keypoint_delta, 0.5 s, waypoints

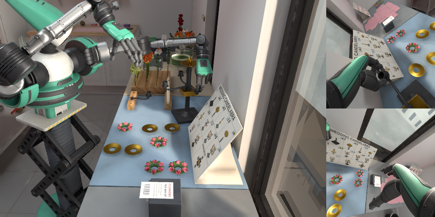R -131 274 897, -1 100 0, 90 1 -43, 96, tips 15 -12 123, 21 106 124, 4 106 125, -13 107 122, -28 104 102. L 178 498 1189, -4 99 12, -5 -12 99, 20, tips 15 -29 124, 24 -64 126, 6 -63 125, -10 -43 56, -21 -42 51. Base. Camera 743, 0 46 89, 100 -1 0

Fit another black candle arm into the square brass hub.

R498499500503500499503499499 L500502502501502486499498514t500488497i499505499m500506498r500500501l500501501 B500500500
